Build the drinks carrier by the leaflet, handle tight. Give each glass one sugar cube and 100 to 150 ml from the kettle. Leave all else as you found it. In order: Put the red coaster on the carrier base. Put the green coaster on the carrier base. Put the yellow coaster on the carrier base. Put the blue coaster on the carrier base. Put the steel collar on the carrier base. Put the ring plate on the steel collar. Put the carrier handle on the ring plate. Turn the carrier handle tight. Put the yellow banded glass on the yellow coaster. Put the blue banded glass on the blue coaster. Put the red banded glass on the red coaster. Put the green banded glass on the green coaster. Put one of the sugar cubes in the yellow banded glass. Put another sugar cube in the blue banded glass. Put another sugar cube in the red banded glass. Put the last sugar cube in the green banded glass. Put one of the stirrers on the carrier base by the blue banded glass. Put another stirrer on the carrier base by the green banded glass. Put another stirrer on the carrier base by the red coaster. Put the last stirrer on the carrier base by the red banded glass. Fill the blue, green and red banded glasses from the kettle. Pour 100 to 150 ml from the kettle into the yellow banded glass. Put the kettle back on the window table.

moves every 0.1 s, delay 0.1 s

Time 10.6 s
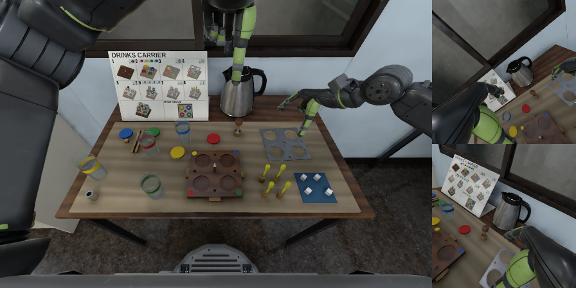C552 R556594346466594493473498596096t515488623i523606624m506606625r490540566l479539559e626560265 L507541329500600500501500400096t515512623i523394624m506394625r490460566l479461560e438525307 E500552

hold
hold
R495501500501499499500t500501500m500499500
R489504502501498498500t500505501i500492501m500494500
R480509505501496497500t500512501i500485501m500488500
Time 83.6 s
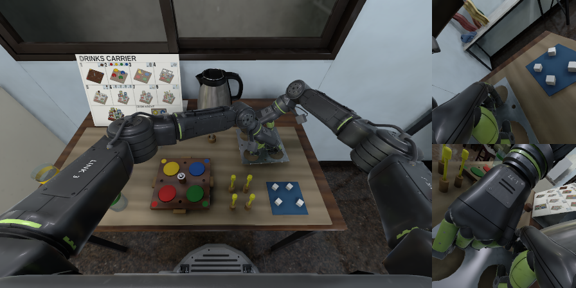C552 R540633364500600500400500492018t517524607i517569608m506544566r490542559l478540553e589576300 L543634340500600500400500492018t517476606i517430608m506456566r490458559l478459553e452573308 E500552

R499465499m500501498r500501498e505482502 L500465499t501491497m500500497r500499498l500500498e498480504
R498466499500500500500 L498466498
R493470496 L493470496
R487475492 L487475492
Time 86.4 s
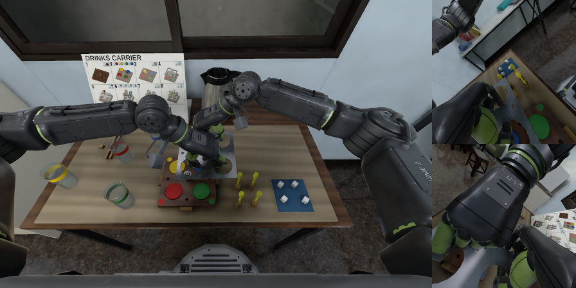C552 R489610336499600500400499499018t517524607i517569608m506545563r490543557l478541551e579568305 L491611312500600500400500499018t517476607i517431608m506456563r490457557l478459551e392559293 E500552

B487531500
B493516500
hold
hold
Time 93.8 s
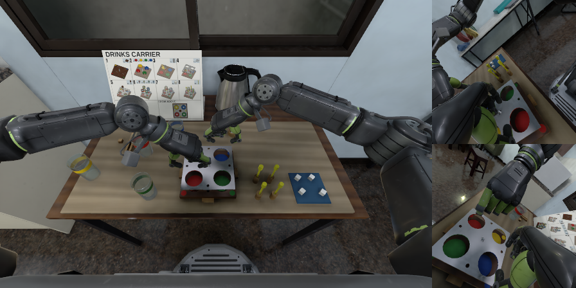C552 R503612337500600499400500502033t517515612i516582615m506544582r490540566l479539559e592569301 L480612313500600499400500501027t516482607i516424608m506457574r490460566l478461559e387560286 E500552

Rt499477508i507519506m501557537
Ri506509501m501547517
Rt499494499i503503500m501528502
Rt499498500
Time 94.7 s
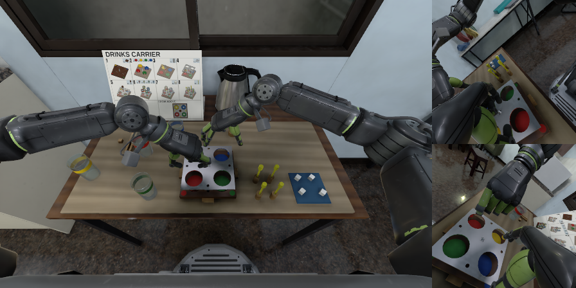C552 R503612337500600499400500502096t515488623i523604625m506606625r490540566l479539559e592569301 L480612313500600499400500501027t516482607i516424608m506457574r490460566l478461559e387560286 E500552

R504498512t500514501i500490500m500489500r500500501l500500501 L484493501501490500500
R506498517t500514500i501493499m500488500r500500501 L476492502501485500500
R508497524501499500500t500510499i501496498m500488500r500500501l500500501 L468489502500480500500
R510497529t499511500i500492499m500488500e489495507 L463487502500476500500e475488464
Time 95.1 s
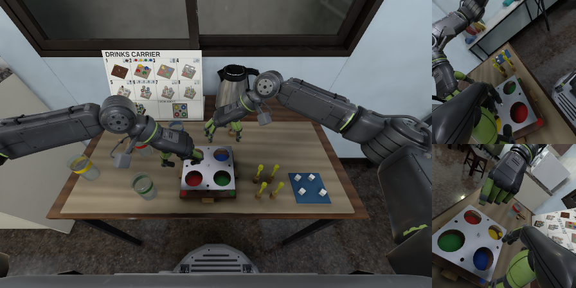C552 R505612342499600499400499502077t516502625i523593626m506595625r490540566l479539560e590569302 L473610313500600500401500487027t516482607i516424608m506457574r490460566l478461559e381558279 E500552

R511497532i500488500m500488500e487493508 L460486503500474501500
R512497533500499500500t500507500i500488500m500488500 L458486503500473501500
R512498533i500495500m500495500 L458486503500473500500
R511498533t500503500i500495500m500496500 L458486504500473500500
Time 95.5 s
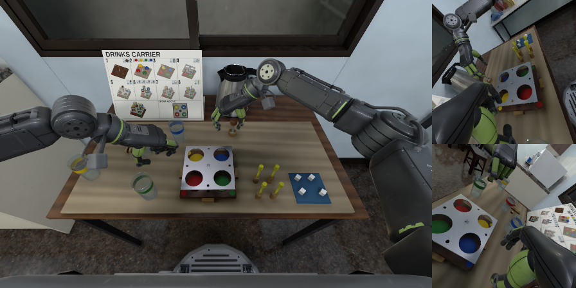C552 R510611356499600499400499500053t515512624i524581625m506580625r490540566l478539560e585567305 L456604315500600499413500450027t516482607i516424608m506457574r490460566l478461559e371554262 E500552

R510500530t500503500 L458486504500473501500
R510502526501499500500t500502500i500498500 L459486503500473501500
R508503520t501508499i500496499m500495499r500500498l501500498 L461486503500474501500
R506504513t500502500i500498500m500499500r500500499l500500499 L463487503500475501500
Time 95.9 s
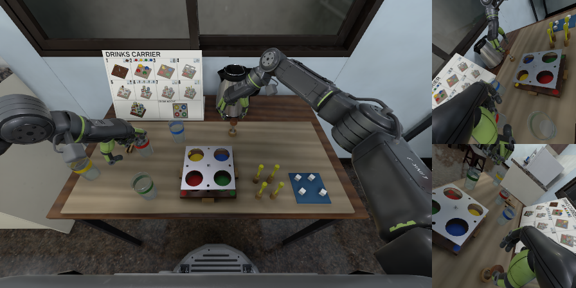C552 R514611370499600499400499499046t515516624i524577625m506577625r490540566l478539560e575566309 L437599317501600500441500419027t516482607i516424608m506457574r490460566l478461559e366552245 E500552

R504504507i500501500m500501500r500500501 L468489502500479500500
R502504503t499497501i500502501r500500501l500500501 L476491501500484500500
Ri500501500 L485493501500489501500
Rt500499500 L491496501500494501500
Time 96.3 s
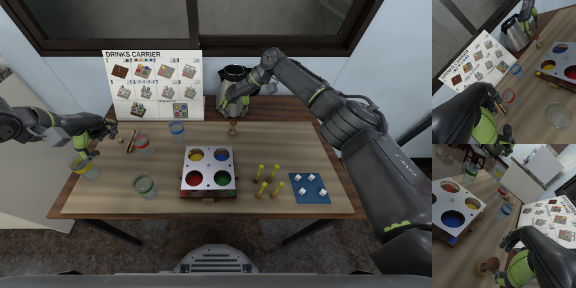C552 R515613375499600500400499499043t515518624i524576625m506576625r490540566l478539559e569565310 L422594318501600500470500405027t516482607i516424608m506457574r490460566l478461559e366551236 E500552

hold
hold
hold
hold
hold
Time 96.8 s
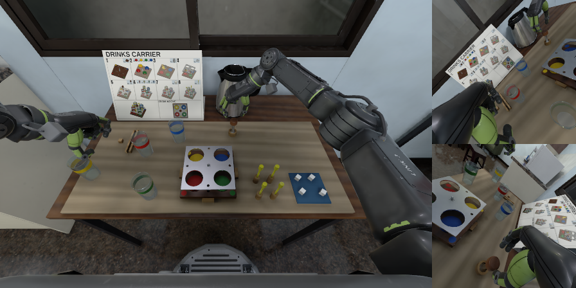C552 R515614375499600500400499499044t515517624i524576625m506576625r490540566l479539560e569566310 L420594319500600500475500403027t516482607i516424608m506457574r490460566l478461559e365551235 E500552

R502499499 L502498498
L502498498500499500500
hold
hold
R501502499
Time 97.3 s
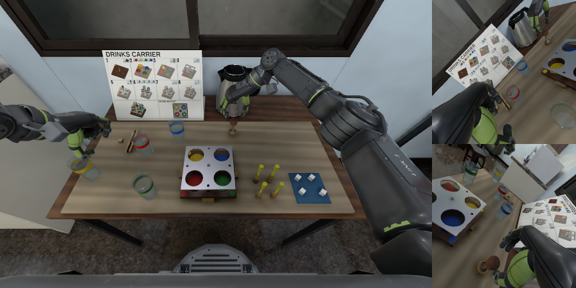C552 R516614375499600500400499499044t515517624i524576625m506576625r490540566l479539560e569566310 L420593318500600500476500403027t516482607i516424608m506457574r490460566l478461559e365551235 E500552

R501506499
R501511499
R501515499
R501516499
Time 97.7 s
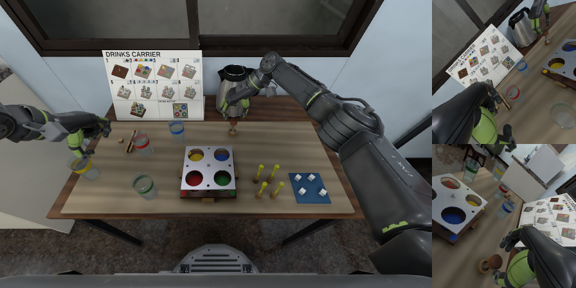C552 R516617375499600500400499499044t515517624i524576625m506576625r490540566l479539560e569567310 L420593318500600500476500403027t516482607i516424608m506457574r490460566l478461559e365551235 E500552

R501513499
R501508499 L501499499
R501504499
hold
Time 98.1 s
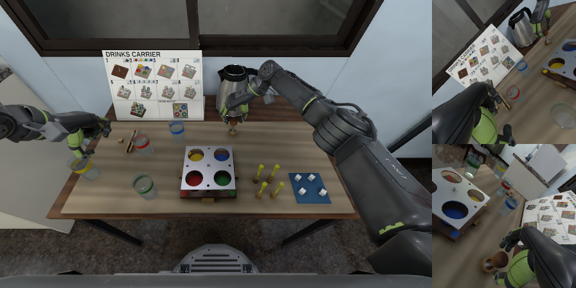C552 R516623375499600500400499499044t515517624i524576625m506576625r490540566l479539560e567570310 L420593318500600500476500403027t516482607i516424608m506457574r490460566l478461559e365551235 E500552

hold
Rt500506500i500494500m500495500
Rt500512500i500488500m500489500
Rt500512500i500488500m500489500
Rt500503500i500499500m500499500
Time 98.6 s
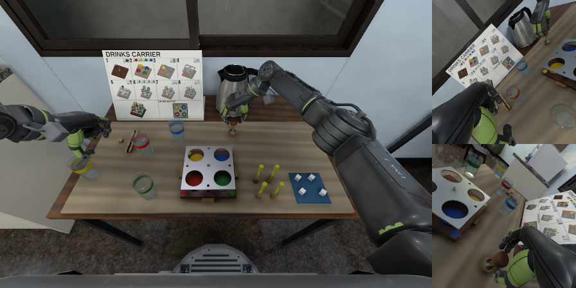C552 R516623375499600500400499499034t515522624i524570625m506571625r490540566l479539560e567570310 L420593318500600500476500403027t516482607i516424608m506457574r490460566l478461559e365551235 E500552

Rt501506498i499498499m500499499r500500498l500500498
Rt501512496i499496498m500497498r500500497l501500497
Rt501513496i499493498m500494498r500500497
Rt501512497i499492498m500493498r500500497l501501497
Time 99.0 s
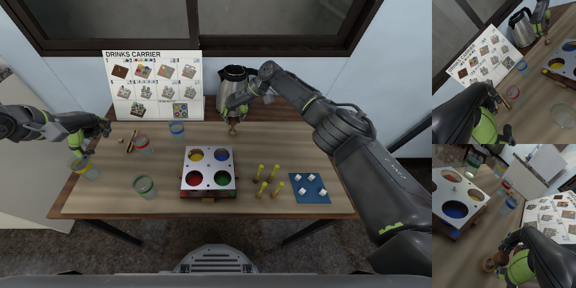C552 R516623375499600500400499499026t515527624i523568625m506568625r490540564l479539558e567570310 L420593318500600500476500403027t516482607i516424608m506457574r490460566l478461559e365551235 E500552

Rr500500497
Rt501509498i499493499m500495499r500500497l500500498
Rt501507499i500495499m500497499r500500497l500500498
Rl500500498
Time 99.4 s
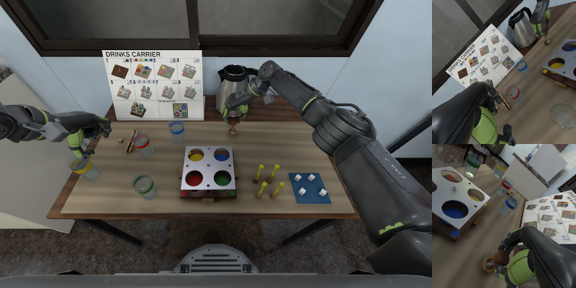C552 R516623375499600500400499499025t515528624i523567625m506567625r490540561l479540555e567570310 L420593318500600500476500403027t516482607i516424608m506457574r490460566l478461559e365551235 E500552

R501496498r500501497l500501498
R501491498t501509498i499496499l500501498
R501485499
R501480499r499501499l500501499
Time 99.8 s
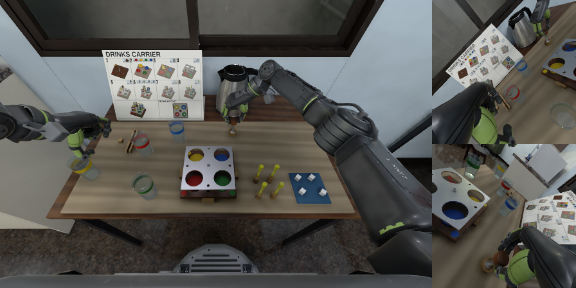C552 R516622375499600500400499499025t515527624i524567625m506567625r491541558l479541552e568570309 L420593318500600500476500403027t516482607i516424608m506457574r490460566l478461559e365551235 E500552

R499476497500497500500e501485502
R498474494500493500500
R497477490500488500500r500502499
R494482487500483500500
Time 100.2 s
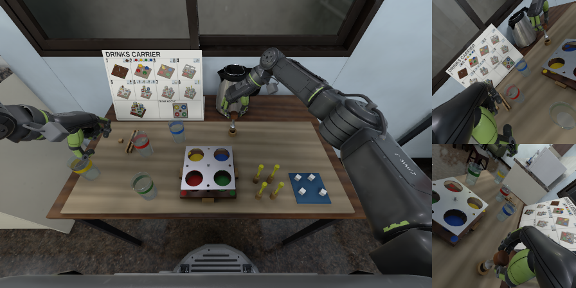C552 R515612374500600500400500494025t515527624i524567625m506567625r490541557l478542551e569564310 L420593318500600500476500403027t516482607i516424608m506457574r490460566l478461559e365551235 E500552

R492488483500478500500
R492493480500475500500
R491495479500473500500
R491495478500472500500t501511498i499494499m500496499
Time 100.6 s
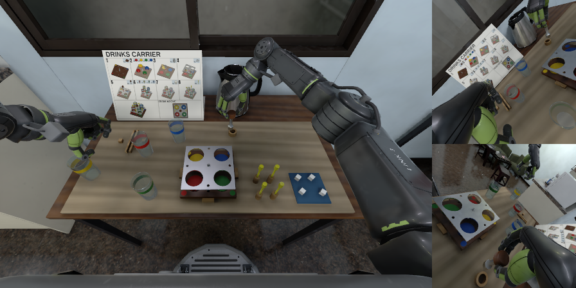C552 R512607367500600500407500463025t515527624i524567625m506567625r490543556l478542551e563561312 L420593318500600500476500403027t516482607i516424608m506457574r490460566l478461559e365551235 E500552

R491495478500472500500t501512497m500495499
R491495478499472500500i499493498m500495498
R491496478499472500500t501514497i499491498m500493498
R491496478500472500500
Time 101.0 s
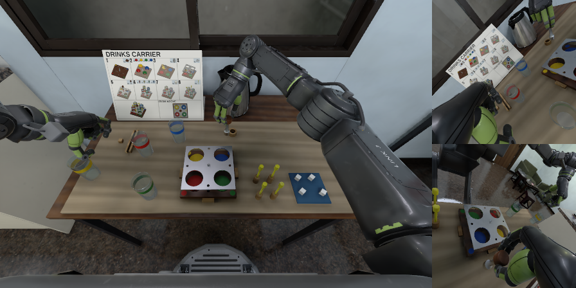C552 R508605358500600500431500428025t515528624i524567625m506567625r490543556l478542551e554559312 L420593318500600500476500403027t516482607i516424608m506457574r490460566l478461559e365551235 E500552

R491495478500472500500t501514496
R491495477500472500500e485495501
R491495478500472500500e487491500
R491495478500472500500e489485500
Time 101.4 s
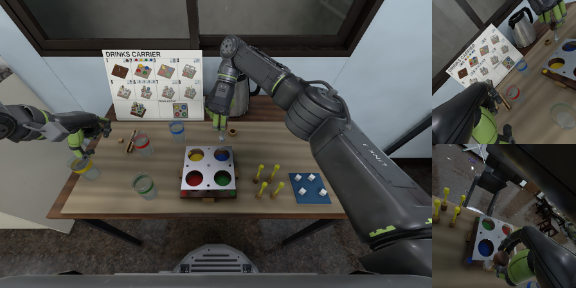C552 R503604349500600500468500405024t515527624i524566626m506567625r490543556l478542551e548558312 L420593318500600500476500403027t516482607i516424608m506457574r490460566l478461559e366551235 E500552

R491495478500472500500e489482500 Le500500501
R491495478500472500500e488482499 Le500501500
R491495478499472500500e487483498
R491495478499472500500e488484497
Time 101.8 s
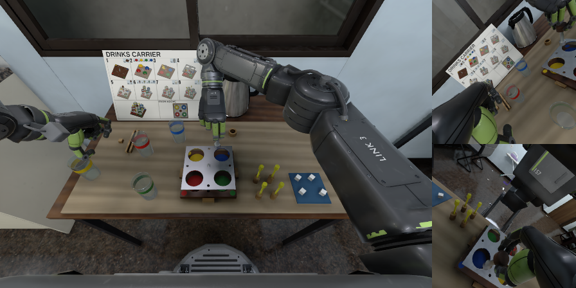C552 R499602340500600500511500401024t515527624i524566626m506567625r490543556l478542551e544551312 L420594318500600499476500403027t516482607i516424608m506457574r490460566l478461559e366551236 E500552

R490495478500472500500e488485497
R491495479500473501500e489487498
R492497481500475500500e490490497
R493500483500477500500e490492497
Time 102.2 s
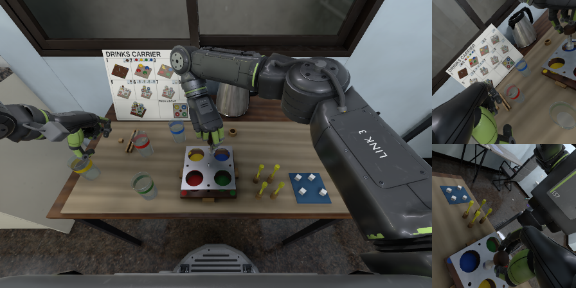C552 R495601331500600500551500414024t515527624i524566626m506567625r490543556l478542551e540544311 L420593318500600500476500403027t516482607i516424608m506457574r490460566l478461559e366551236 E500552

R494501486500482500500e491497498
R496502489500488500500e493500499
R499503493500493500500e496503500
R500503497500497500500
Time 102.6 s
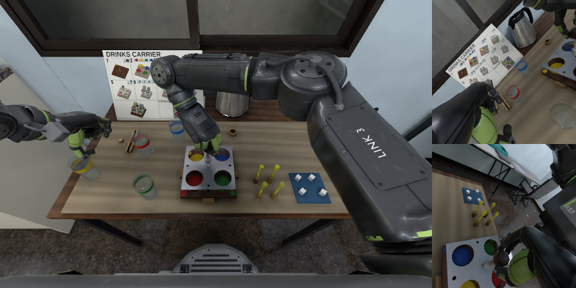C552 R492602325500600500573499432024t515527624i524566626m506567625r490543556l478542551e537542310 L420594318500600500476500403027t516482607i516424608m506457574r490460566l478461559e366551236 E500552

hold
hold
hold
R502500499
R503501499
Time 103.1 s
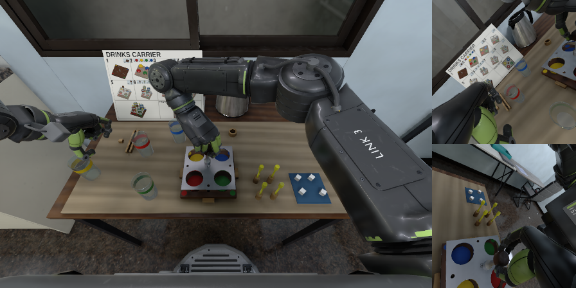C552 R492603324501600500575499434024t515527624i524566626m506567625r490543556l478542551e537543310 L420594318500600500476500403027t516482607i516424608m506457574r490460566l478461559e366551236 E500552

R503502500
R504503500
R503504500
R502505500e499510501
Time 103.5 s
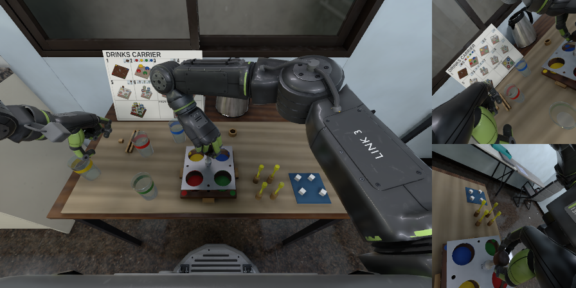C552 R493604325501600500575499434024t515527624i524566626m506567625r490543556l478542551e538544311 L420594318500600500476500403027t516482607i516424608m506457574r490460566l478461559e366551236 E500552

R502506499
R502506499
R501504499t503514497m500493498
R501502499
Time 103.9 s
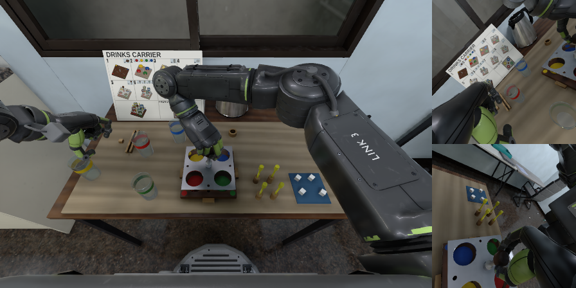C552 R493607325501600500575499434024t515527624i524566626m506567625r490543556l478542551e538548311 L420594318500600500476500403027t516482607i516424608m506457574r490460566l478461559e366551236 E500552

hold
R502500499
hold
hold
R502500499500522500500
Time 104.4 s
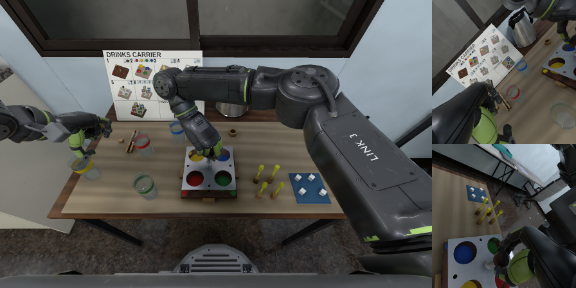C552 R493608325500600500575499434024t515526625i524565625m506566625r490543556l478542551e538548311 L420594318500600500476500403027t516482607i516424608m506457574r490460566l478461559e366551236 E500552

R502500499500544500500
R502500500500552500500e526508504 Le500501499
R502500500500553500500
R502500499500553500500e542504502
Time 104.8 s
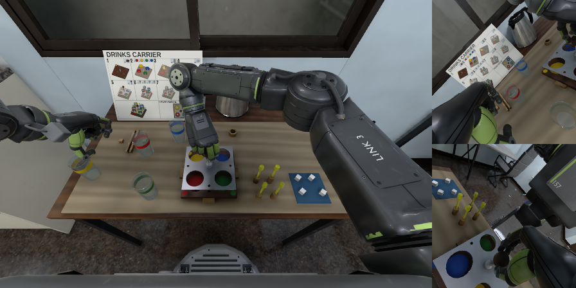C552 R493608325500600500532500405024t514527625i524565625m506566625r490543556l478542551e545551312 L420594319500600500476500403027t516482607i516424608m506457574r490460566l478461559e366551236 E500552

R502500500500554501500
R502500500500554501500e551499497
R502500500500553500500
R502500500500553500500e548491489
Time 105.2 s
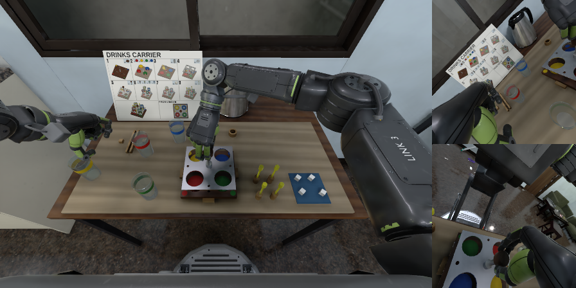C552 R493608325500600500454500411024t514527625i524566625m506567625r490543556l478542551e565552312 L420594319500600500476500403027t516482607i516424608m506457574r490460566l478461559e366551236 E500552

R502499500500553501500
R502499500500549501500e534478487
R502499501501545501500e521465488
R502499501501538501500
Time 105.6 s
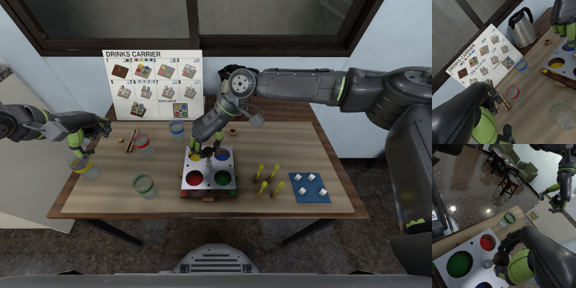C552 R492608325500600500405500468024t515528625i524566626m506567625r490543556l478542551e582545308 L420593319500600500476500403027t516482607i516424608m506457574r490460566l478461559e365551236 E500552

R501499500500528501500e499466493
R501499500500522500500
R501499500501519500500
R501499500501519500500
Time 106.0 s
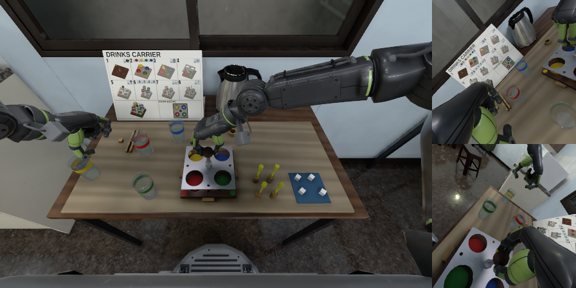C552 R492608325500600500401500514024t516528625i524566626m506567625r490543556l478542551e583530304 L420593319500600500476500403027t516482607i516424608m506457574r490460566l478461559e365551236 E500552

R501499500500519500500e477464492
R501499500500519500500e486479495
R502499500500519500500t500514496e501503501
R501499500500520500500e511519506
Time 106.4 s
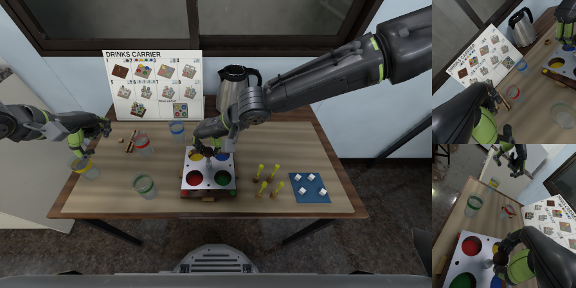C552 R493608325500600500409500541024t517527625i524566626m506566625r490543556l478542551e576516302 L420593319500600500476500403027t516482607i516424608m506457574r490460566l478461559e366551236 E500552

R502499500500520500500
R502499501500520500500
R501500500500527500500
R501499500500541500500
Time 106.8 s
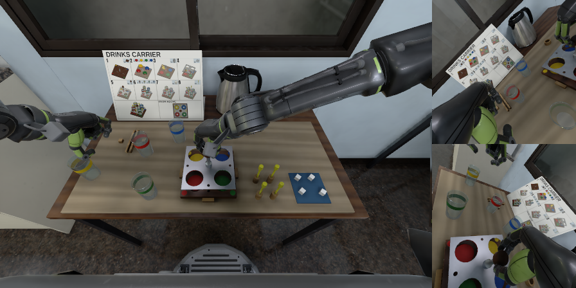C552 R493608325500600500425500566024t517527625i524566626m506566625r490543556l478542551e579523304 L420594319500600500476500403027t516482607i516424608m506457574r490460566l478461559e365551236 E500552

R501499500500550500500
R501499500500552500500e456503511
R502499500500553499500
R502499499500553499500t500515496m500495498e450502505
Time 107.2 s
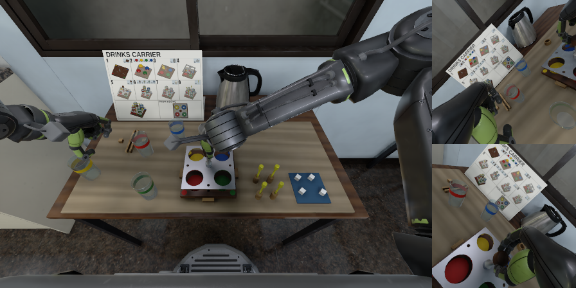C552 R492608325499600500483500599024t516527625i524566626m506566625r490543556l478542551e567527308 L420594319500600500476500403027t516482607i516424608m506457574r490460566l478461559e366551236 E500552

R502499499500553499500
R502499499500553499500e462522505
R502500499500541499500t500508498i499497499m500497499e478533507
R503500499499519500500t501500500i500501500m500499500e493526505
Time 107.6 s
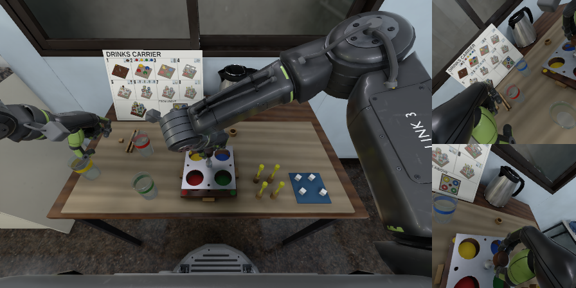C552 R493608325500600501560500580024t515527625i524565625m506566625r490543556l478542551e549532310 L420593319500600500476500403027t516482607i516424608m506457574r490460566l478461559e366551236 E500552

R503500499500505500500t501498500i500502500m500502500
Rt501496500i500504500m500504500
Rt500496500i500506500m500506500r500499502l500499501
Rt499497499r500500504l500499504
